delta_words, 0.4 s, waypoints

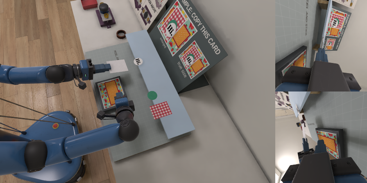R -62 685 316, -21 53 82, 13 85 -51, 0. L -120 659 447, 92 22 32, 21 -98 7, 0. Base. Camera 1630, 3 90 44, 100 -3 0

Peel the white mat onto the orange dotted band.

R right 0 L left 26 down 26 near 80 tipaway 0 B500500500
